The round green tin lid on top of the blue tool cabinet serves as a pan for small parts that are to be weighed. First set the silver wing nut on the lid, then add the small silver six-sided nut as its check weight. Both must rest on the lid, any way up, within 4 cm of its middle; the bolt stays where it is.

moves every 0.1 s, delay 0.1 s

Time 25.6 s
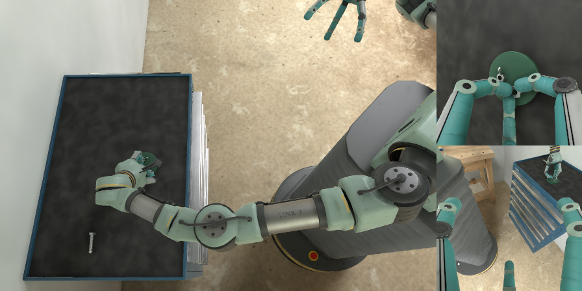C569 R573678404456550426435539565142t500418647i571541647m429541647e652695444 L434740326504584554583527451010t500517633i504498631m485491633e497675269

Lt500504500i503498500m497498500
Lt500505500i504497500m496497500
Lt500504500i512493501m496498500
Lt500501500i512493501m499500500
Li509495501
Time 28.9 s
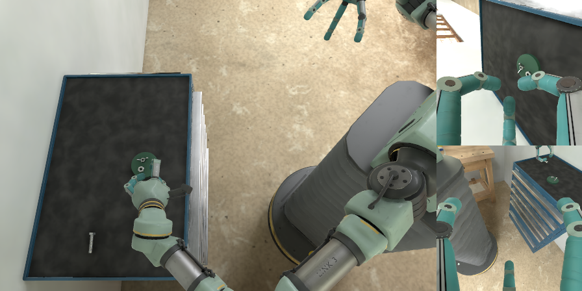C569 R573678404456550426435539565142t500418647i571541647m429541647e652695444 L448711312480562576563568462027t500522633i519489633m481489633e516659225

done
